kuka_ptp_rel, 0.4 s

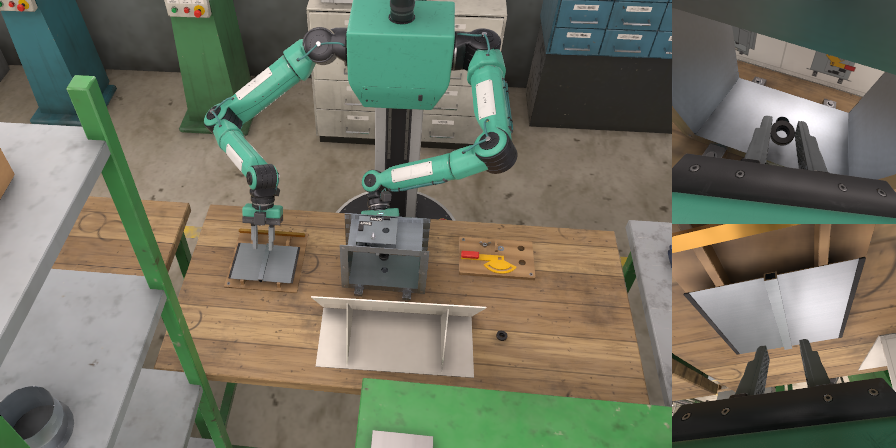R joints 40 53 -40 104 -134 77 -144, 657 -363 91, 50 0 -87, 1 100 0, 36. L joints 84 7 -118 100 -158 91 122, 624 -9 66, 85 17 -50, 19 -98 -1, 28. Torso joints 683. Base. Camera 1870 55 1579, -66 -11 -75, -12 99 -4

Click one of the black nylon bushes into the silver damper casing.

L: PTP_REL {A1 -0.09, A2 0.16, A3 -0.09, A4 -0.31, A5 -0.17, A6 -0.41, A7 -0.08}
L: GRIP(17.6)
